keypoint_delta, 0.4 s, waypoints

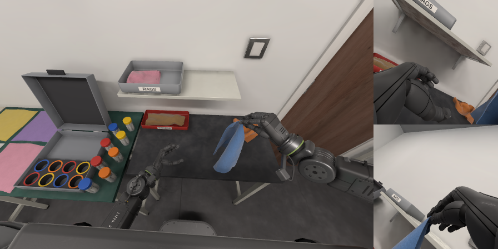R 181 337 279, -59 50 63, -33 -87 37, 0, tips 13 39 105, 19 44 106, 4 43 108, -11 38 102, -23 40 92. L -34 539 277, 94 17 30, 27 17 -95, 50, tips 12 -8 105, 18 -71 105, 3 -71 105, -10 -71 102, -23 -73 92. Base. Camera 709, 0 78 63, 100 0 0

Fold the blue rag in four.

Rt501511497i498491497m500492496l500500500 L500500500501501496499499504t500500500i500501500m500500500r500500500l500500500 B500500500
